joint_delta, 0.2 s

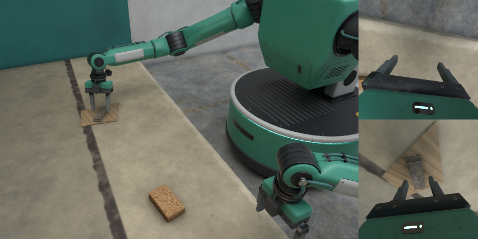R joints 54 34 -42 50 64 -81 -58, 751 -409 38, 13 22 -97, -87 49 0, 56. L joints 16 57 -19 114 61 -102 31, 473 408 93, 0 0 -100, 0 100 0, 110. Torso joints 14. Camera 859 676 696, -34 -75 -57, -91 41 0

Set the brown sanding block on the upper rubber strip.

R508501491564493457530500
